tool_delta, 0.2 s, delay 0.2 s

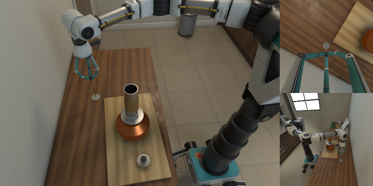R -246 660 667, 0 100 0, 14 0 -99, 8, tips 0 -11 198, 9 5 198, -9 5 198. Base. Camera 822, 0 76 65, 100 0 0

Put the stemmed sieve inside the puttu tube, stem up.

R500500489500500500492t500505499i492496497m508496497
